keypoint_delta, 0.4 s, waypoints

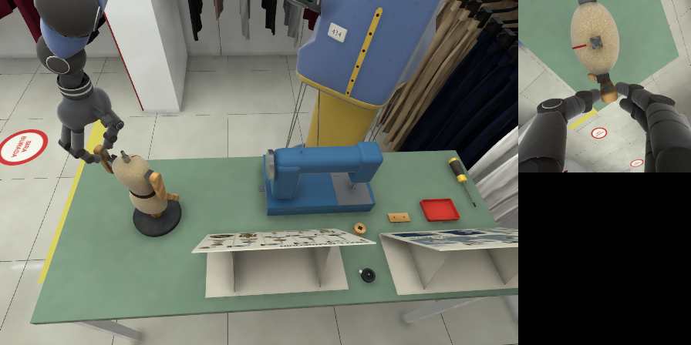R -388 589 481, -13 99 -3, -61 -10 -79, 27, tips 0 -17 175, 15 27 179, -15 38 178. Base. Camera 904, 2 82 57, 100 -3 0

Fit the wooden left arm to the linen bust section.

R499500497491498489510501512t500505498i500492498m500499500 B500500500
